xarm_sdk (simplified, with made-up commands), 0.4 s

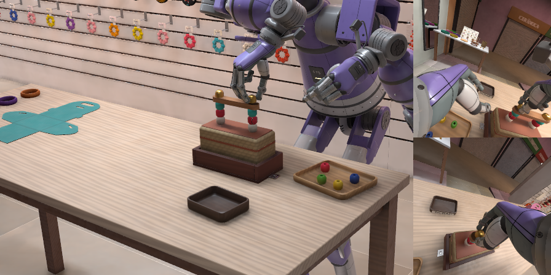R 542 110 205, 0 1 -100, 80 -59 0, 17, tips 15 29 124, 24 61 126, 6 61 126, -10 40 66. L 513 259 226, 30 -76 -57, -93 -37 0, 22, tips 15 -21 125, 15 -73 125, 6 -44 74, -10 -40 66. Base. Camera 1855 1078 736, -71 -61 -36, -63 77 -5
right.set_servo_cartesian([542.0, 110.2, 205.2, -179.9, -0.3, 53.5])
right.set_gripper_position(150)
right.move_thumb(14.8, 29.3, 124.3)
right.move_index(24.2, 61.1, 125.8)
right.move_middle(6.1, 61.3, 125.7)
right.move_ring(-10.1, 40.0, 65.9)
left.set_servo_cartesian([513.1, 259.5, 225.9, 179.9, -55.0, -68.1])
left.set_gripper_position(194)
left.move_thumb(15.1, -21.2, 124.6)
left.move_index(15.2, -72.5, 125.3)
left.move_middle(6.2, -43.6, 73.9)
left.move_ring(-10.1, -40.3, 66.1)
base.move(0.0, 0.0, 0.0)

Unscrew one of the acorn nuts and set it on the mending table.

right.set_servo_cartesian([541.5, 109.1, 204.3, -179.7, 0.0, 95.8])
right.set_gripper_position(0)
right.move_thumb(15.8, 40.2, 121.3)
right.move_index(23.5, 57.9, 124.0)
right.move_middle(6.1, 56.4, 123.1)
right.move_ring(-10.0, 40.0, 60.6)
left.set_servo_cartesian([513.3, 259.4, 225.8, 179.9, -55.0, -68.1])
left.set_gripper_position(197)
left.move_thumb(15.2, -20.8, 124.6)
left.move_index(15.0, -72.7, 125.3)
left.move_middle(6.1, -43.4, 73.2)
left.move_ring(-10.1, -40.3, 66.2)
base.move(-0.1, 0.1, 0.0)
